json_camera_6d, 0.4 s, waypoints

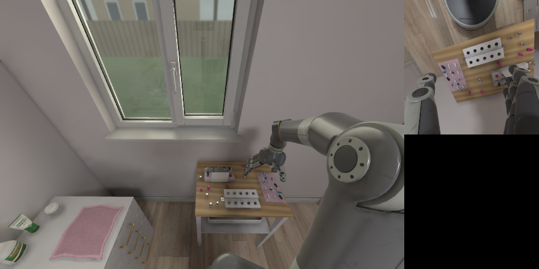R 328 203 713, 0 79 62, -94 -22 28, 152, tips 0 -92 176, 30 90 178, 0 90 178, -30 90 178. Base. Camera 891, 0 -79 -62
{"arm": {"position": [0.328, 0.203, 0.713], "rotation": [-0.351, 0.576, -0.738, -0.936, -0.216, 0.277], "gripper": 0.152, "thumb": [0.000, -0.092, 0.176], "index": [0.030, 0.090, 0.178], "middle": [0.000, 0.090, 0.178], "ring": [-0.030, 0.090, 0.178]}, "base": [0.000, 0.000, 0.000]}

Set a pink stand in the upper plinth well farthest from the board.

{"arm": {"position": [0.328, 0.204, 0.712], "rotation": [-0.351, 0.577, -0.737, -0.936, -0.216, 0.276], "gripper": 0.152, "thumb": [0.000, -0.092, 0.176], "index": [0.030, 0.090, 0.178], "middle": [0.000, 0.090, 0.178], "ring": [-0.030, 0.090, 0.178]}, "base": [0.027, 0.002, 0.150]}
